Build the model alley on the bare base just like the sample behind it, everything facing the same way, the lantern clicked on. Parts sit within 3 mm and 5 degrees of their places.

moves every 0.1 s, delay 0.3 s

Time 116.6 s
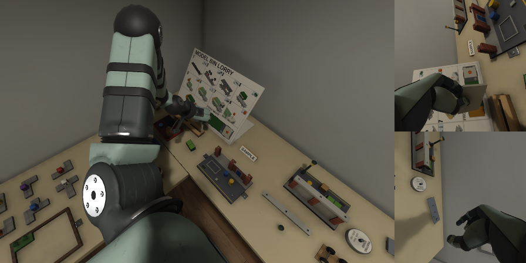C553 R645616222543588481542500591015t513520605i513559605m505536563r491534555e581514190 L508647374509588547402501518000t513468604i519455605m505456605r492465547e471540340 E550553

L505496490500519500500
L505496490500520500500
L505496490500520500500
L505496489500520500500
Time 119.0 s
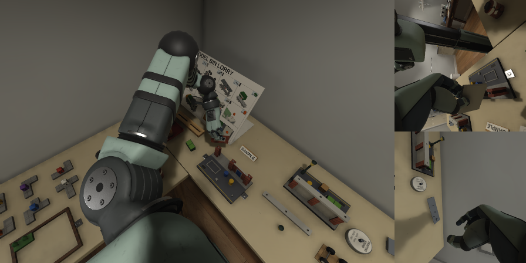C553 R645616222543588481542500591015t513520605i513559605m505536563r491534555e581514190 L523642350547587485526502596000t513468604i519455605m505456605r492465547e491554342 E550553

L507500490500520500500t505466479i496519489r500499500e511505497
L506501489500520500500
L506502489500519500500
L506503490500519500500
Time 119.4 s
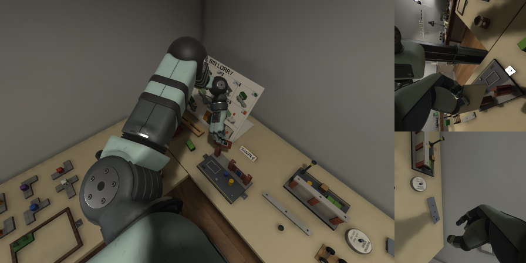C553 R645616222543588481542500591015t513520605i513559605m505536563r491534555e581514190 L526643345540587471555502584000t513468604i519455605m505456605r492464547e495556341 E550553

L505504492500516500500
L504505493500512500500
L502508495500507500500
L500510497500503500500
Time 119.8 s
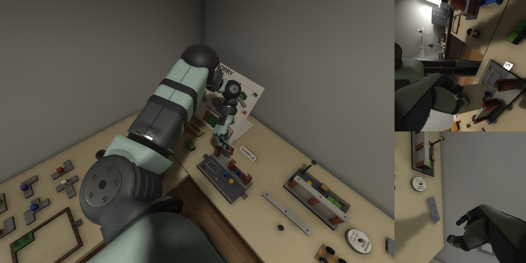C553 R644616222543588481542500591015t513520605i513559605m505536563r491534555e581514190 L528644342533587463572503569000t513468604i519455605m505456605r492464547e502559339 E550553

L498507498
L498503499
hold
L499500499
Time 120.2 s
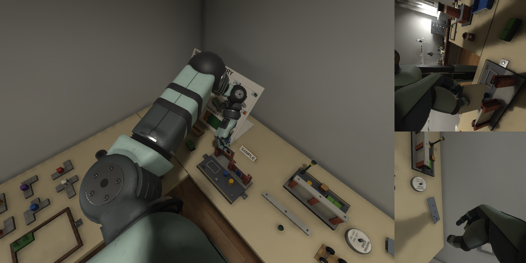C553 R644616222543588481542500591015t513520605i513559605m505536563r491534555e581514190 L529648341530587460577503564000t513468604i519455605m505456605r492464547e505562338 E550553

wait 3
L499500500499502499500
L499501500498504499500
L499502501498504498500
L499502501498504498500
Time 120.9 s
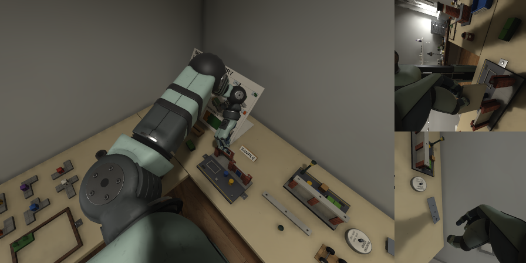C553 R644616222543588481542500591015t513520605i513559605m505536563r491534555e581514190 L529648341530587460577503564000t513468604i519455605m505456605r492464547e504563338 E550553

L499502501498504499500
L499502500498503499500
L499501500
L499501499
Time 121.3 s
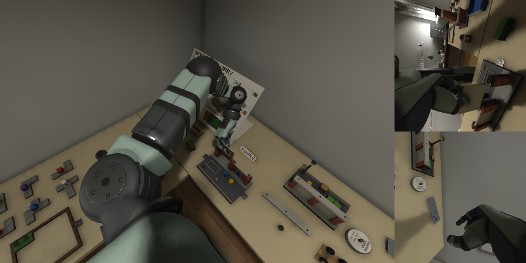C553 R645616222543588481542500591015t513520605i513559605m505536563r491534555e581514190 L529649342529585455581503559000t513468604i519455605m505456605r492464547e502567340 E550553

hold
L499500498
L499500499
hold
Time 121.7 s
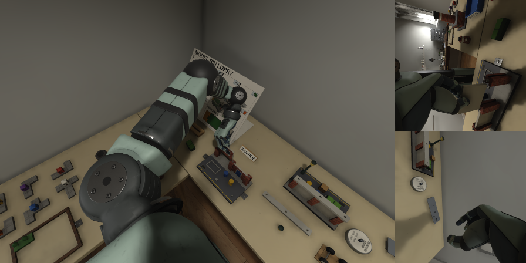C553 R644616222543588481542500591015t513520605i513559605m505536563r491534555e581514190 L529650342529584454582503558000t513468604i519455605m505456605r492464547e502568340 E550553

hold
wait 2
L498498498
L498496498
hold
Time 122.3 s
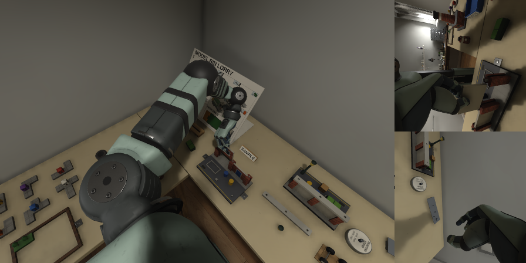C553 R645616222543588481542500591015t513520605i513559605m505536563r491534555e581514190 L529650342529584454582503558000t513468604i519455605m505456605r492464547e502568340 E550553

hold
hold
L499500499
hold
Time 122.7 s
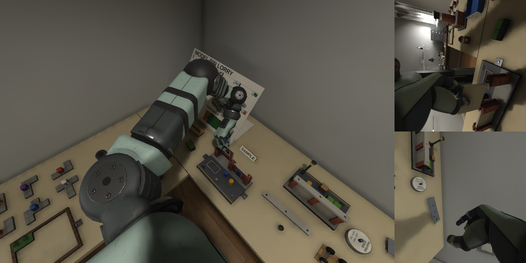C553 R644616222543588481542500591015t513520605i513559605m505536563r491534555e581514190 L529649342529584454582503558000t513468604i519455605m505456605r492464547e502567340 E550553

hold
Lt504466480i496519490
hold
hold
hold
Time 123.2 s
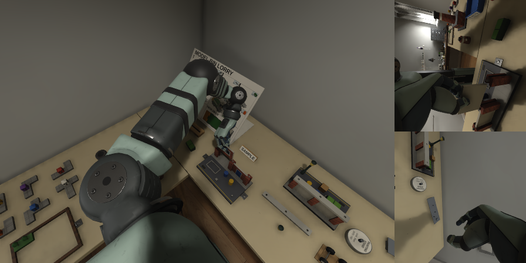C553 R644616222543588481542500591015t513520605i513559605m505536563r491534555e581514190 L529649342529584454582503558000t513468604i519455605m505456605r492464547e501568340 E550553

hold
L499501498501500501500
L499502498
L499503498
L498502500
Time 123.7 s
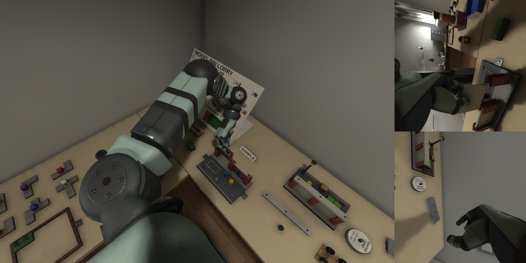C553 R645616222543588481542500591015t513520605i513559605m505536563r491534555e581514190 L529649342529584455582503558000t513468604i520455605m505456605r492464547e502568340 E550553

L498501501
L498501500
L498501498501500501500
L499501497503501502500
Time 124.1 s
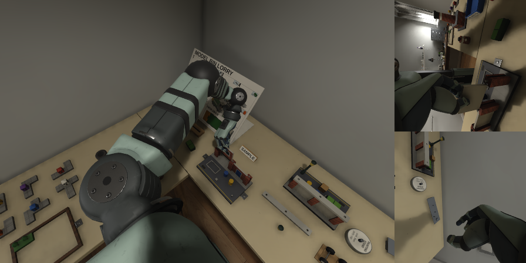C553 R644616222543588481542500591015t513520605i513559605m505536563r491534555e581514190 L529651342529585455582503558000t513468604i520455605m505456605r492464547e502569340 E550553

L501502497503500503500
L501503497502500502500
L500503498501500501500
hold
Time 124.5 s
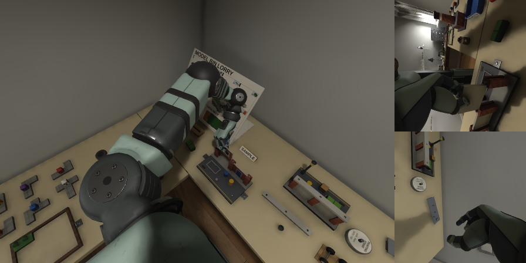C553 R645616222543588481542500591015t513520605i513559605m505536563r491534555e581514189 L529651342527586457582504557000t513468604i520455605m505456605r492464547e504568339 E550553

hold
L498500498
hold
hold
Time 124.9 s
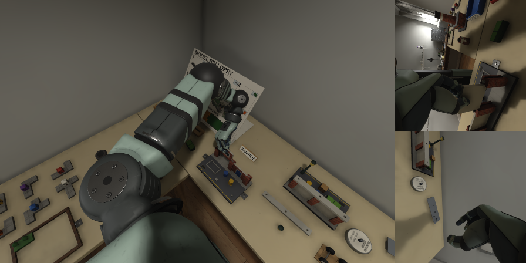C553 R644616222543588481542500591015t513520605i513559605m505536563r491534555e581514190 L529653342525587458582504558000t513468604i520455605m505456605r492464547e505569339 E550553

hold
L499507499
L499514499
L499518499
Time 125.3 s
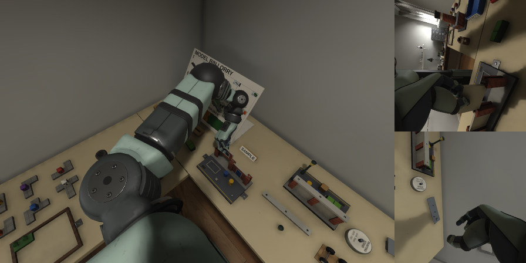C553 R644616222543588481542500591015t513520605i513559605m505536563r491534555e581514190 L529653342525587458582504558000t513468604i520455605m505456605r492464547e505569339 E550553

L499518499
L499518498
L499517498
L499513498
